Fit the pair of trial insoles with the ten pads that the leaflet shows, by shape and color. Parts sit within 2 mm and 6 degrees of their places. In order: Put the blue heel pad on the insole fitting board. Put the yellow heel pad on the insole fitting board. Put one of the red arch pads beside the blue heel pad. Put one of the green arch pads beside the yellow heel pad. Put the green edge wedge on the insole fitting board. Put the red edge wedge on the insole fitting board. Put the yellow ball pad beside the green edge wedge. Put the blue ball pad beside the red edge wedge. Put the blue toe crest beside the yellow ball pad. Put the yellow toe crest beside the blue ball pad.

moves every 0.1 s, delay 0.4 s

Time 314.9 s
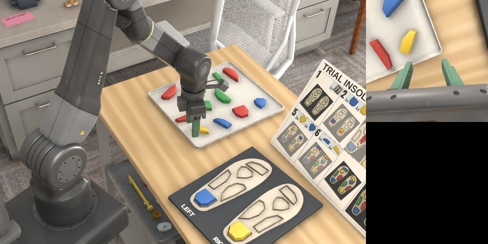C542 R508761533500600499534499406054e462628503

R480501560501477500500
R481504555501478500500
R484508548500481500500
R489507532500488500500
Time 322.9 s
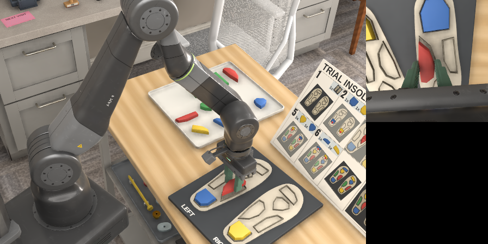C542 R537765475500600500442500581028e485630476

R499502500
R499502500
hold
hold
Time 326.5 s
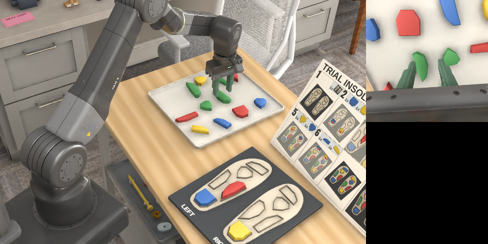C542 R534763576500600499417500444041e477653526

R500500499
hold
hold
R500499499
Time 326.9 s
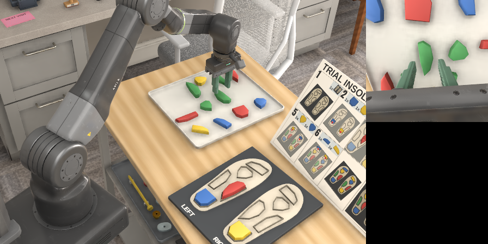C542 R534764579500600500419500441041e477654527

R501499498
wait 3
R499505500
R498511500
R499514500
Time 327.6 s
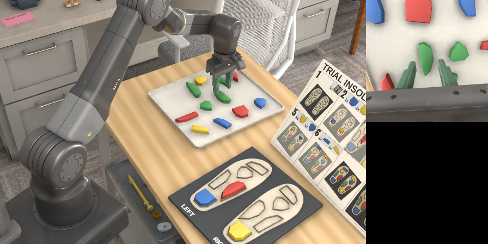C542 R535764578500600500419500441041e477654527

R499514499
R500511499
R499507499
R499503500
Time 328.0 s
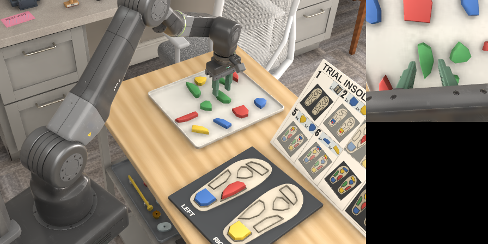C542 R535768578500600500419500441041e478656528

hold
hold
R500499499
R500499499500500500460
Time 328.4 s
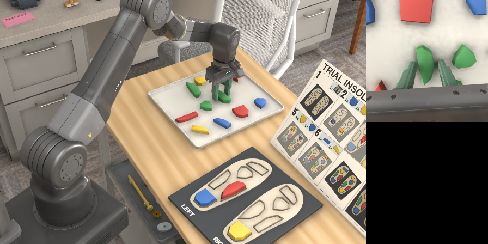C542 R534772578500600500419500441041e479658529

hold
hold
hold
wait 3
R499495499
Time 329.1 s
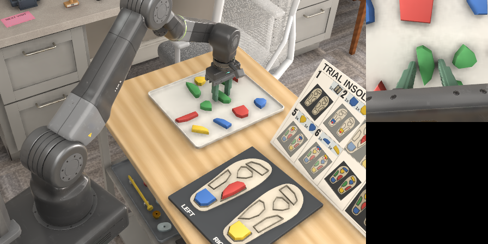C542 R535772578500600500419500441038e479658529

R500490499
R500481498500499500500
R500475494500498500500
R502476481500493500500
R504483466500487500500
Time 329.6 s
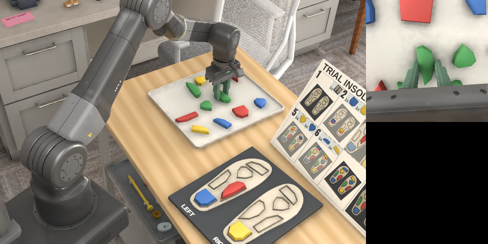C542 R535770578500600500419500441028e478657529

R506491451500482500500
R508496442500478500500
R508499437499476500500
R508499436499475500500
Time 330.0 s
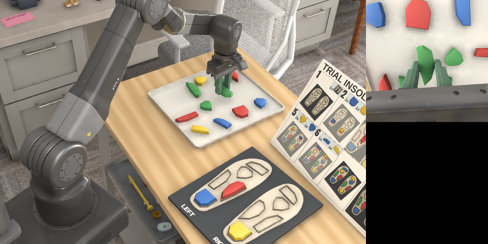C542 R535762573500600500424500434028e477652525

R508499436499475500500
R508499436500475500500
R508500437500475500500
R508499437499475500500
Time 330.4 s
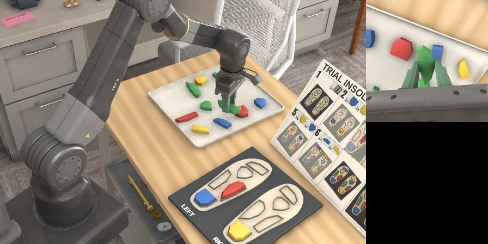C542 R539761544500600500455500411028e479640509

R508499436499475500500
R507499436499475500500
R507499437499475500500
R508499437499475500500
